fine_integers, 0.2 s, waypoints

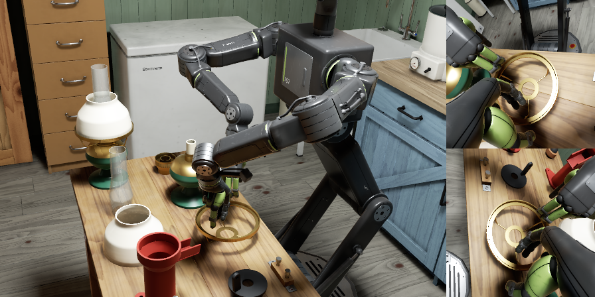R 327 102 115, -19 -18 -96, 63 73 -26, 47, tips 15 16 124, 23 78 125, 6 78 125, -10 40 66, -21 39 60. L 443 230 111, 16 19 -97, 64 73 25, 44, tips 15 -18 125, 24 -76 125, 7 -77 126, -10 -40 66, -22 -39 60. Base. Camera 879 1259 939, -35 -81 -48, -92 38 4
32679,10193,11472,-10536,-28151,3653,4736,1478,1557,12433,2335,7797,12508,649,7791,12526,-977,3993,6580,-2149,3885,5983,44349,23035,11075,10695,28385,3611,4388,1530,-1757,12465,2358,-7637,12524,676,-7653,12566,-967,-4018,6620,-2158,-3938,5978,0,0,0

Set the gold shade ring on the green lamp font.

32720,10506,10086,-10524,-28150,3637,4709,1480,1565,12435,2332,7790,12509,651,7725,12517,-984,4018,6556,-2168,3883,5954,44442,23233,9596,10701,28389,3616,4420,1536,-1767,12467,2356,-7642,12521,673,-7647,12570,-967,-4019,6624,-2118,-3958,5935,-5,3,0
